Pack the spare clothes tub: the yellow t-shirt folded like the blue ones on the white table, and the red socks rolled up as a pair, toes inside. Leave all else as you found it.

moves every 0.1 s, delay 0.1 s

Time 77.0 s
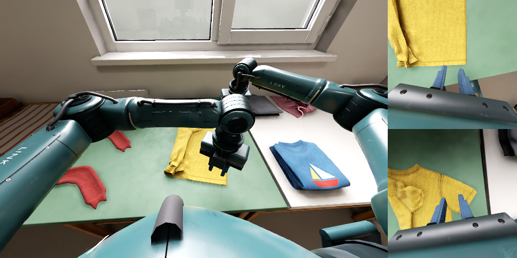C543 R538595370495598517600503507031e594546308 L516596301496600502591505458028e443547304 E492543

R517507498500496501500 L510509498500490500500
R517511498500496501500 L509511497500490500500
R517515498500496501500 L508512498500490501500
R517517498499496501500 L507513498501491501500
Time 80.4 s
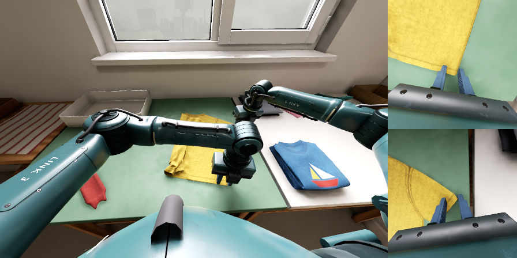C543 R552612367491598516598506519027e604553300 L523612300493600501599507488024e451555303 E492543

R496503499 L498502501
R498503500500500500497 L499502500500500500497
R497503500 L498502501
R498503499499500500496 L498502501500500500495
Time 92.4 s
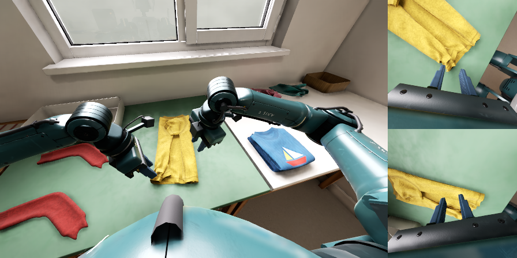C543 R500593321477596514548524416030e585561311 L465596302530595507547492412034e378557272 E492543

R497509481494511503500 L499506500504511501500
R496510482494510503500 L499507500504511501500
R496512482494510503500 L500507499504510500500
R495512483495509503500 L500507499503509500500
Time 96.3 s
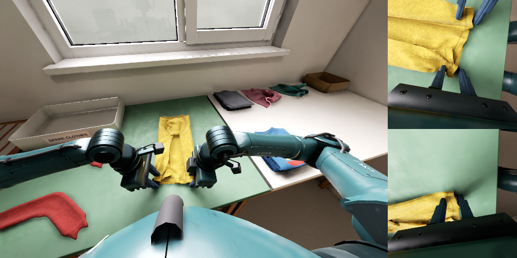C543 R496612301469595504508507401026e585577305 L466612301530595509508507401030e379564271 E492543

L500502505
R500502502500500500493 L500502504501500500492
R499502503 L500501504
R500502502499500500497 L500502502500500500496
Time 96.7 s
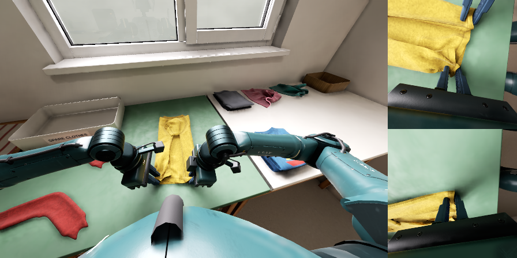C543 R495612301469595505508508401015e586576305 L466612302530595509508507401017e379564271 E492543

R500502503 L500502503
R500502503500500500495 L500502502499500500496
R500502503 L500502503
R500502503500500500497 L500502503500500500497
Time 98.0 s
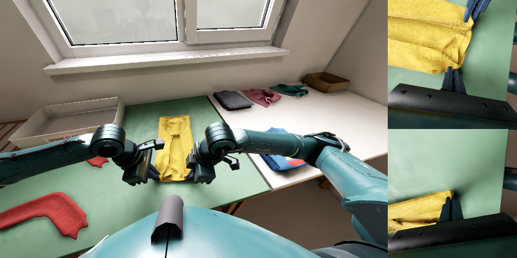C543 R495612303469595504508507401003e585576305 L466611305530595509508507401003e379564271 E492543

L500502502
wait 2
R500498500 L500498500
R500494499 L499494499
R500491497 L499491497
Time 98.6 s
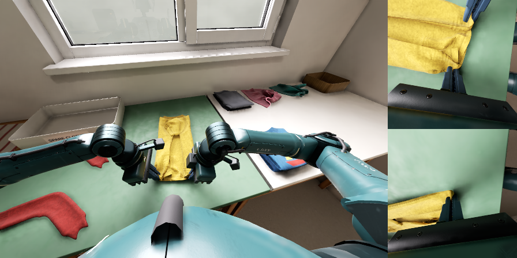C543 R495611303469595504508507401003e585576305 L466611304530595509508507401003e379563271 E492543

R500490496 L500488496
R500488496 L500487495
R500486495 L500486495
R500485494 L499484494
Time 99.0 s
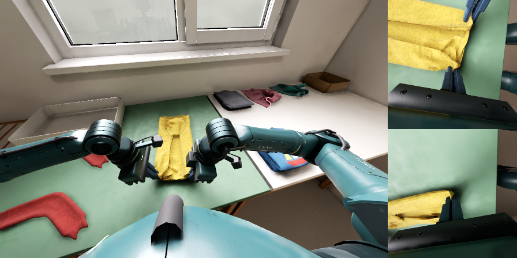C543 R495606302469595504508507401003e584574307 L465605302530595509508507401003e379561271 E492543

R500484494 L499483494
R500483494 L500482493
R500482493 L500481492
R501480492499500500500 L500479491499500499500
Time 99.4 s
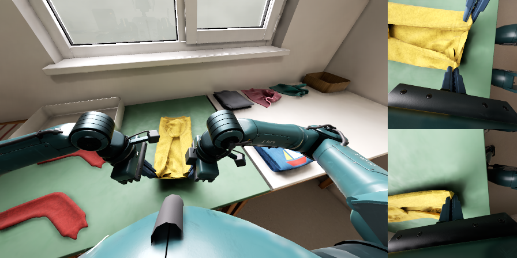C543 R495600299469595504508507401003e583571308 L465599300530595509508507401003e378558271 E492543

R500477490 L501477490
R500475489498500500500 L501476489499500500500
R500475489 L501476488498500500500
R500478491498500500500 L501477490
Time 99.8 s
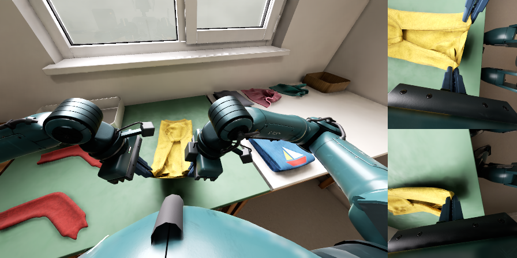C543 R496590295469595503508506400003e580567311 L465589296530595508508506401003e378554272 E492543

R500481494 L501480493498501500500
R500485500497500500500 L500485499497501500500
R499488506495500499500 L500488506495500499500
R499490513494500499500 L499491513494500499500
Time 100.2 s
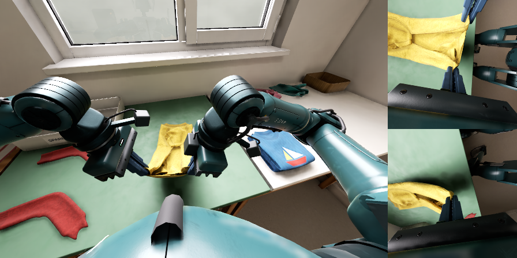C543 R496582293469595500508503400003e577562314 L465580293530595505508503400003e378550274 E492543

R498492518494500500500 L498492518494500499500
R498494521494500500500 L498494520495500500500
R499495521495500500500 L498495520495500500500e505496507
R499496520495500500500 L498496519495500500500
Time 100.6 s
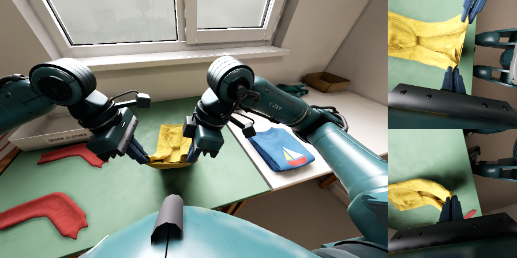C543 R495578300470595491508493401003e577561314 L465577300531595497508494400003e381549277 E492543

R498497519495500499500 L498497518495499500500
R498497518496500499500e500493502 L499497518495500499500
R498497517496500500500e502487502 L498497517496500499500
R499498517496500500500e500489502 L499498516497500500500
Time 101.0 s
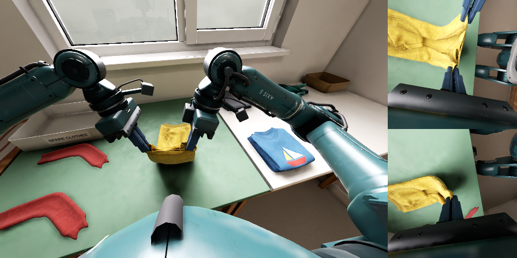C543 R494577308471594484508486401003e577559314 L464575308532594489508486401003e384548280 E492543

R499498516496500500500 L499499515497500500500
R499499514497500500500 L498499514497500500500
R499500512498500500500 L498499512497500500500
R499500507 L499500507
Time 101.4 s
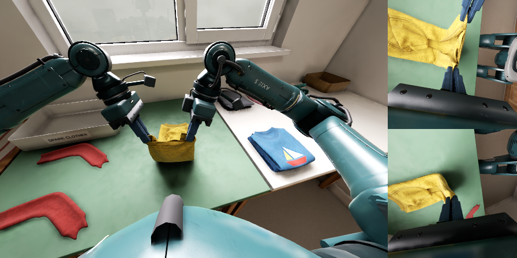C543 R494575315471593479508481402003e577556315 L463574314532593484508481402003e387548283 E492543

L500500503
hold
hold
hold
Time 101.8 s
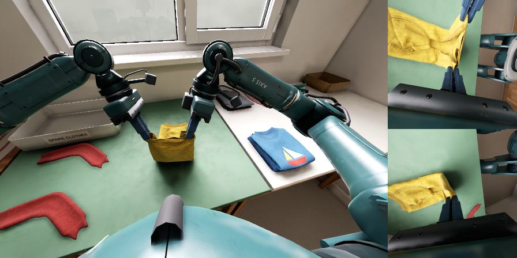C543 R493575317471593478508480402003e576556315 L463574316532593483508479402003e388548284 E492543

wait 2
R500500499499500499500 L500500499
R501500497 L501500497 B503500500
R501500495 L501500495 B505500500
R501500496 L501500496 B505500500
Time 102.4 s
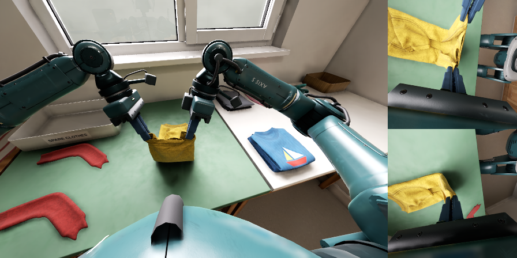C543 R494575316471593478508479402003e576556315 L463574315532593483508480402003e388548284 E492543

R500500498
hold
L500500500
hold
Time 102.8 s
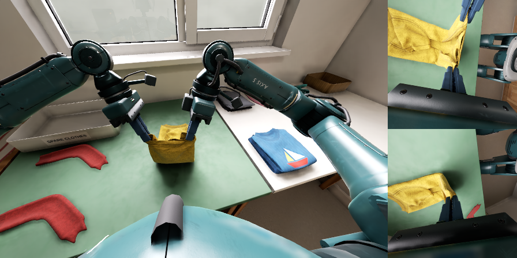C543 R494575315471593478508479402003e576556315 L464574314532593483508480402003e387548284 E492543

hold
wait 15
R500502505 L499502505
R499504511499500500500 L499504511499500500500
R499505516 L499505515
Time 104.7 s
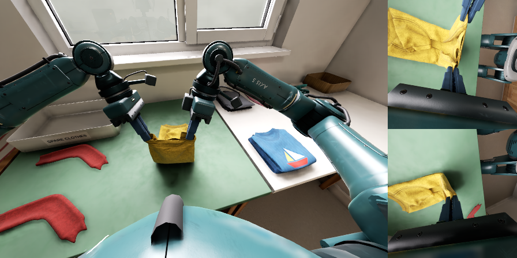C543 R494576317471593478508479403003e576556315 L463575316532593483508479402003e387548284 E492543

R499506517499500500500 L499506517499500500500
R498507519 L498507518499500500500
R498509521499500500500 L498509520499500500500
R498510522 L498510522499500500500
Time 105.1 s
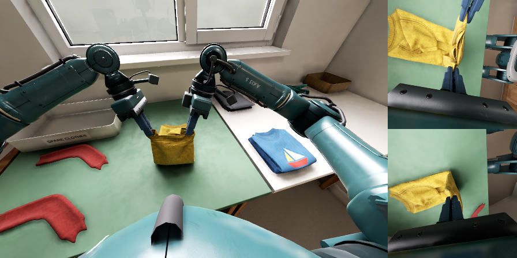C543 R493579325471593476508478403003e574557316 L463577324532593481507477403003e391549286 E492543

R499511523499501500500 L498511524499500500500
R499512525498501500500 L498512525499499500500
R498513526498500500500 L498514525498499500500
R498514525 L498515525
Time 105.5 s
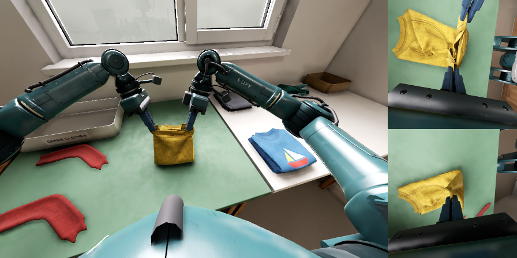C543 R492584335471592474508475404003e571558316 L462582334533592479508475403003e396551290 E492543

R498515525499500500500 L498515525499500500500
R498516526 L498516525499500500500
R498517525499500500500 L498517525499500500500
R499517524498500500500 L497518524499500500500
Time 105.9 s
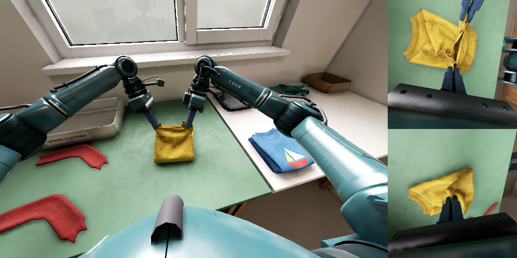C543 R491590346471592472508473404003e566559317 L461589345533591476508472404003e403552294 E492543

R499518523 L498518523499500500500
R499518521499500499500 L498518522
R499517520 L498517521499500500500
R499516518499500500500 L499516519
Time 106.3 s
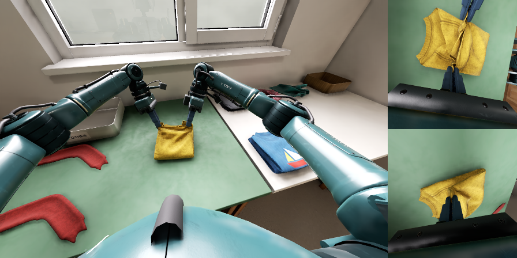C543 R491598356472591469508470405003e558559318 L460597355533591474507471405003e413554299 E492543

R499515516 L499515517
R499513514 L498514514500499501500
R499511511499501499500 L499511512
R500507506 L500506507
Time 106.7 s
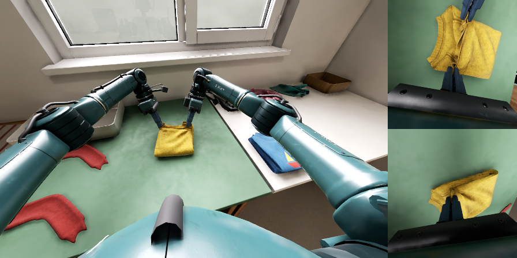C543 R490604363471591469508470405003e550558319 L460603361533590473508469405003e425553302 E492543

R500502502500500500500 L500502503500500500500
hold
hold
hold
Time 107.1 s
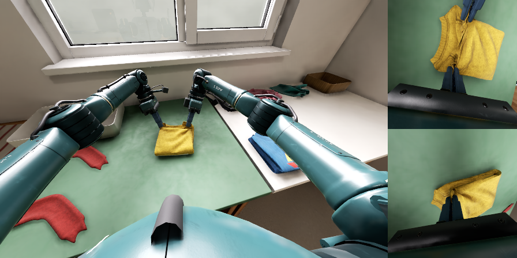C543 R490605364471590468508469405003e547558318 L460604363533590473508469405003e431552303 E492543

hold
hold
R500500501501500500510 L499500500501500500505
R500500502502500500509 L499500501502500500510
R500500502503500500500 L499500502503500500500
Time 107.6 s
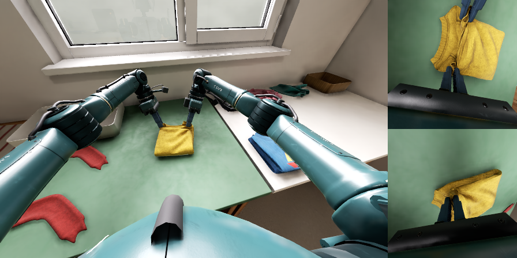C543 R490605364471591469508470405012e547558318 L460604363533591474508470405011e430552303 E492543

R499500502503500500505 L500499502503500500504
R499500502503500500500 L500499502503500500500
R500499502503500500508 L500500502503500500504
R500499502502500500500 L500500502503500501500
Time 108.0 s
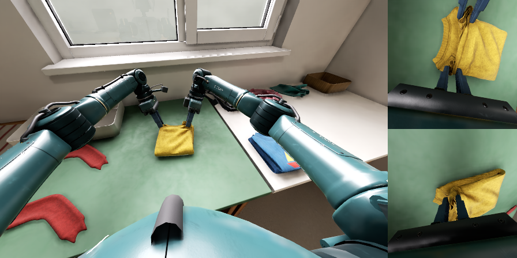C543 R490605365471592473508475404021e549558318 L460604364533592478508474404021e426553302 E492543

R500499503502500501503 L499499503503500501500
R499497503504500501500 L499497503504500500500
R499495503506500500500 L499495503505500500504e487497498
R500492504506500500500 L499492504506500501500e487494498
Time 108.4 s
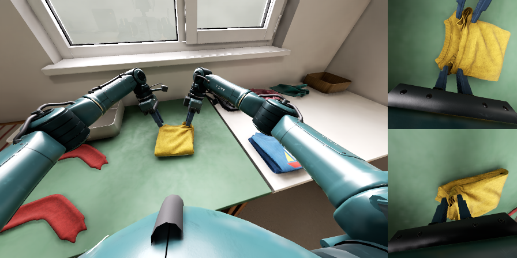C543 R490604366471593478508479402024e551558319 L460603365532593483508480402025e423554302 E492543

R501488505506500501503 L499488504506500501500
R501486505506500501500 L499486504506500500500
R501485504507500500500 L498486503506500500504
R502487502507500500500 L498487502506500500500
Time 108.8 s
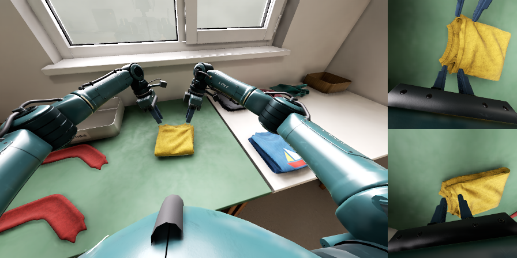C543 R490599368470595487508489401027e555556319 L459598367531595492508489401029e417551300 E492543

R504488500506500501505 L498488499506500500500
R508489497506500501500 L497489495506500501500
R513489494506500501500 L496490491506500501505
R518490491506500500500 L495491486506500500500
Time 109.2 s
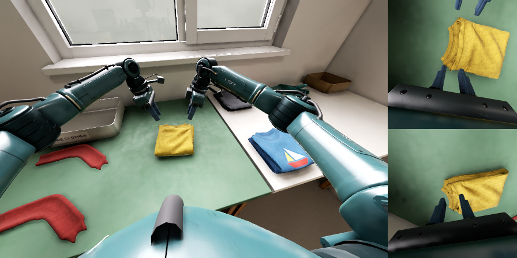C543 R493594367469595496508499400032e561555319 L458593365530595501508498400033e410550298 E492543

R521491488505500500505 L494492483506500500503
R524491485505500501500 L493492479506501500500
R527491483506500501503 L492492476506501500503
R530491480506500500500 L491492473505500500500
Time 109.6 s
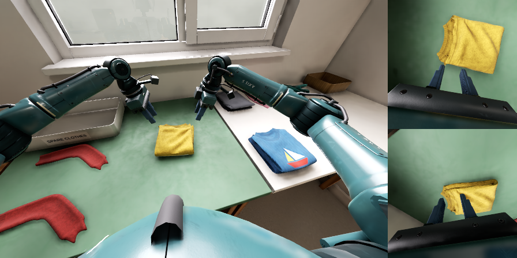C543 R502590362469595505508508401040e575556316 L455589357530595510508508401040e398551292 E492543

R530492480505499500500 L492493473505500501500e474496480
R519495487 L495496483
R507498496501500500500 L499498494
hold
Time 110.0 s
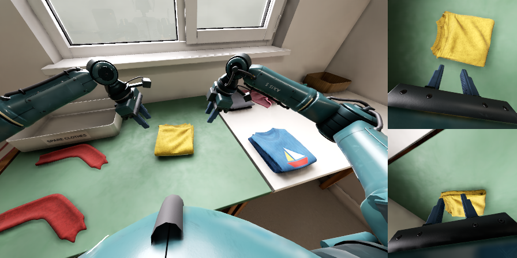C543 R512586355468594511508514401040e590556310 L452586349529594516508514401040e388550284 E492543

hold
L500500500
hold
L499501501
hold
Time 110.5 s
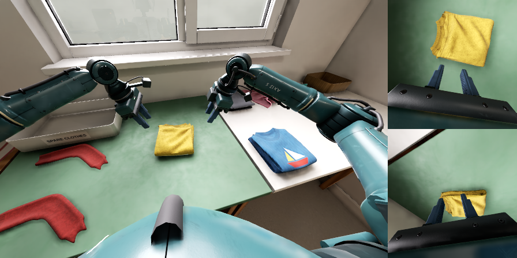C543 R512586355468594511508514401040e590556310 L452586349529594515507514401040e388549284 E492543

hold
hold
B500501499
B499505498
B497511495
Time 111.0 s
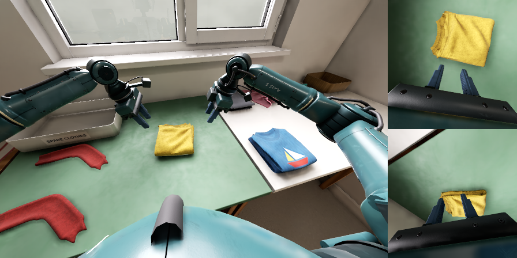C543 R512586355468594511508514401040e590556310 L452586349529594515507514401040e388550284 E492543

B496517493
B495522491
B494527489
B493530487
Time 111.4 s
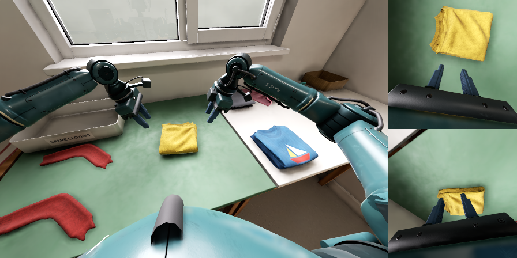C543 R512586355468594511508514401040e591556310 L452586349529594515507514401040e389550284 E492543

B493533485
B493535484
B492536484
B492536485
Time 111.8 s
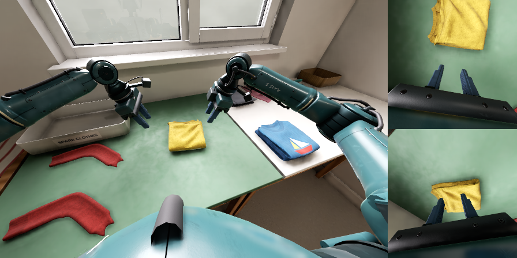C543 R512586355468594511508514401040e591556311 L452586349529594515507514401040e389550284 E492543

B492535485
B493533485
B494530487
B494526489
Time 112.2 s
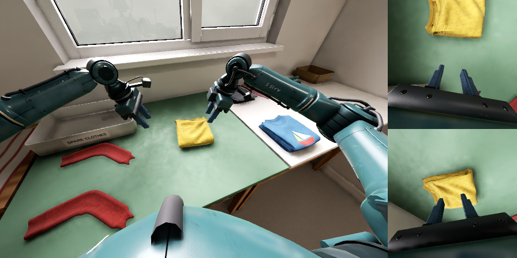C543 R512586355468594511508514401040e591556311 L452586349529594515507514401040e389550284 E492543

B495522490
B496517492
B498512495
B499506498
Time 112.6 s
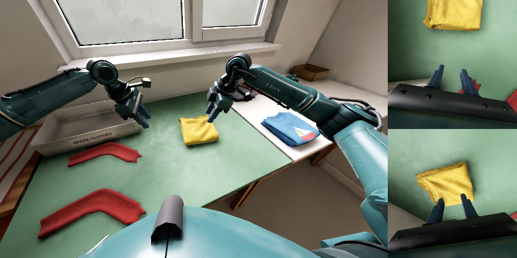C543 R512586355469594511508514401040e590556310 L452586349529594515507514401040e389550284 E492543

R500500500
hold
hold
hold
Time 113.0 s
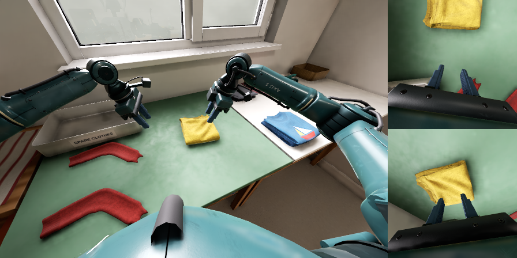C543 R512586355468594511508514401040e590556310 L452586349529594515507514401040e388550284 E492543

E503500
E521500
E551499
E582498
E598497
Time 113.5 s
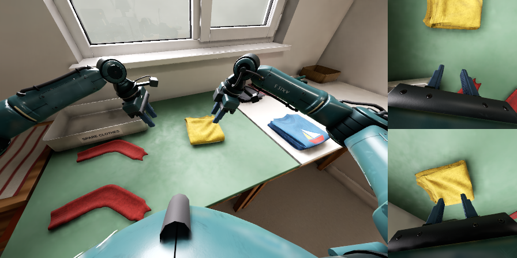C543 R522586353469594513500514401040e596556302 L461586352530594513500514401040e392550292 E496543

E594497
E569497
hold
hold
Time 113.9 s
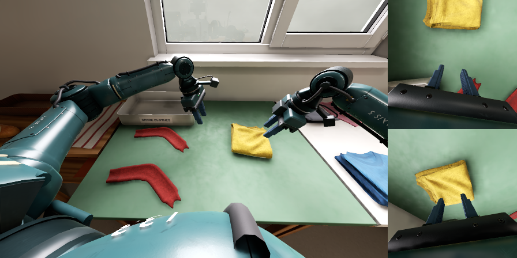C542 R570587333477594525460514409040e617556256 L514587356533594500460514409040e427550329 E520542

hold
hold
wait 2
R501500499 L501500499
R507500496499497498500 L505500495500499500500
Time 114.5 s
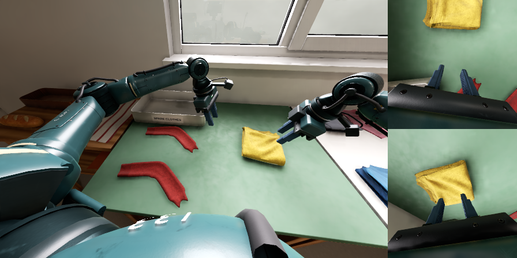C542 R573587330478594525457514411040e618556252 L518587355533594499457514411040e430550331 E522542

R514499492499494495500 L511500491500499500503
R518499488499493493500 L514501487500498500500
R520499486499492492500 L516501485500498500500
R522498485498490491500 L518501484500498500500
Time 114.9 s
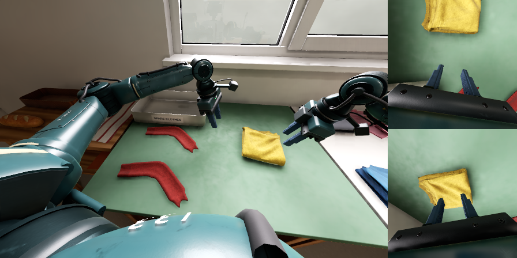C542 R578587327482596523465516408040e619555250 L522587352533594499459514410043e433550332 E522542

R524498483498489491500 L520501484501497499500
R525499481498489490500 L521502482501497499500
R526499479497488489500 L522503481500497500503
R525499478497487489500 L523503482500497500500
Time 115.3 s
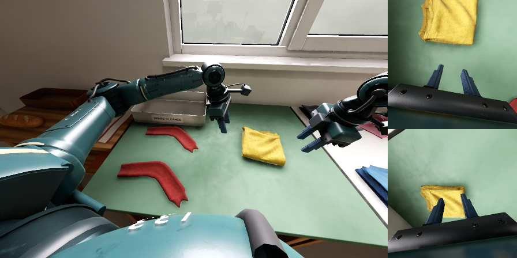C542 R588586320493598519482517403040e622552244 L530587344534594502462515409043e438551333 E522542

R525499477497487489500 L524504483500497500500
R523499476497486490500 L524504483500497499500e521499500
R522499476497486492500 L524505484501497499500e520497500
R521500475497485495500 L523506484501498500500e521499499
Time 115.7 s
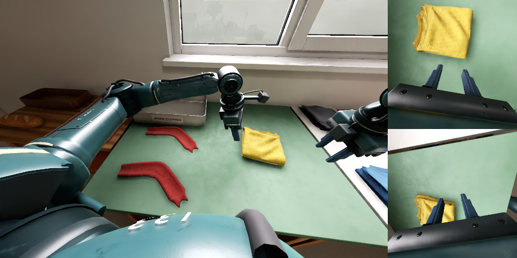C542 R599586310505599514505514401040e626550236 L541590337534594503467515407046e448551333 E522542

R519501475496485498500 L522506485500498500500
R517500475496485499500 L521507487
R516501475496485498500 L520510488501499500500
R514500476496486498500 L519510489501499500500
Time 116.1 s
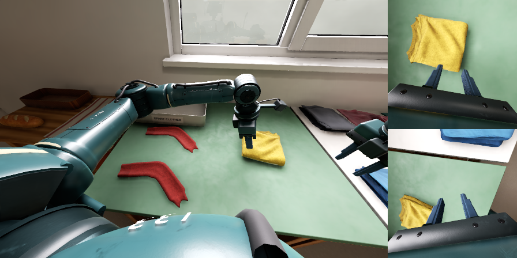C542 R607586299507599511528509404040e629549225 L550592330534594505469516406046e457551332 E522542

R512499477496488499500 L518509489501499499500
R510499479497489499500 L516509491500499499500
R509500481497489499500 L514509493500499500500
R507501483497491499500 L512508494500499500500
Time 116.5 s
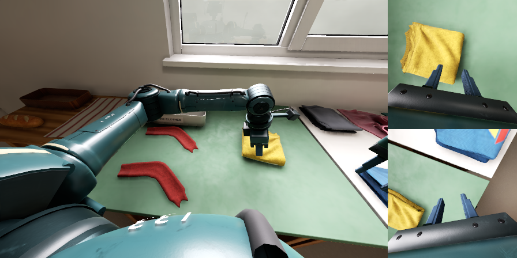C542 R613585289507599507546503411040e630548215 L558596326534594506471517406046e465553330 E522542

R505501486497493499500 L510506495
R503500492498496500500 L505504497
hold
R500500500500500500500
